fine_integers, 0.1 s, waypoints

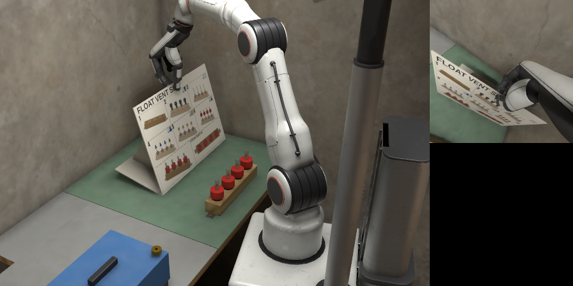R 524 -434 284, -26 7 -96, 94 -23 -27, 0, tips 22 57 176, 34 76 178, 9 77 178, -15 61 79, -31 60 72. Base. Camera -31 1046 959, 24 -84 -49, -96 -27 -1
52428,-43359,28394,-22946,-18007,2348,0,2172,5707,17620,3377,7630,17771,910,7654,17769,-1471,6130,7942,-3131,5962,7231,0,0,0

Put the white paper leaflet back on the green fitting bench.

55625,-44077,26873,-22390,-18827,2415,0,2260,7147,17180,3182,7000,17587,815,7119,17435,-1506,6182,7900,-3014,5859,7289,29,-8,0
